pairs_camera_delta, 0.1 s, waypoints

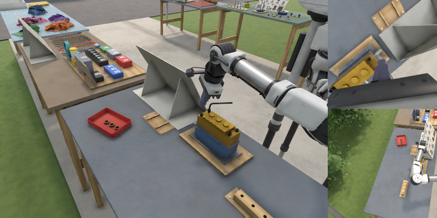R 155 -27 857, -14 67 73, -18 -74 65, 0. Base. Camera 639, 0 -82 -58

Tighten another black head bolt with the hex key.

position x=+10 y=-8 z=+10 rotation rx=-1.1 ry=+0.5 rz=-0.4 grip=+1 | base forward=+0 left=+0 turn_left=+0.0
